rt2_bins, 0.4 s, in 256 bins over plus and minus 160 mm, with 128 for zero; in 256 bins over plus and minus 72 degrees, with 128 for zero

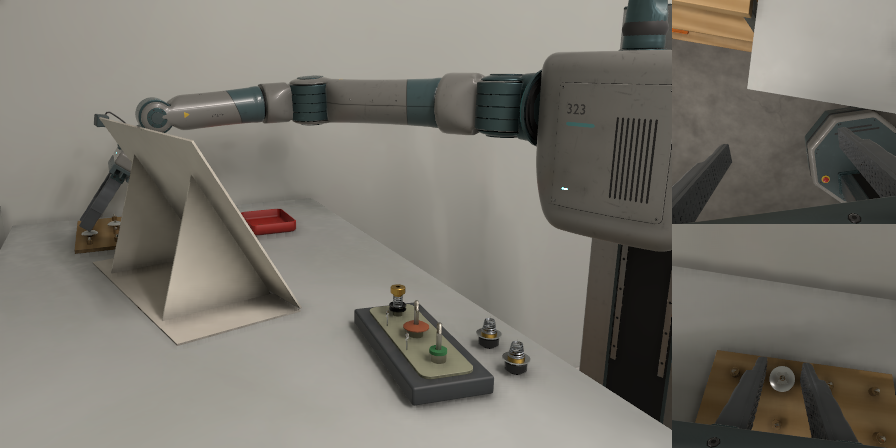R 693 -803 42, 56 -18 -81, -30 -95 0, 41. L 446 370 198, 0 0 -100, 0 -100 0, 128. Base. Camera 1051 489 361, -60 -76 -26, -79 62 -1

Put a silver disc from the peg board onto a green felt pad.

0 128 128 123 128 128 128 174 128 128 128 128 128 128 0 128 128 128
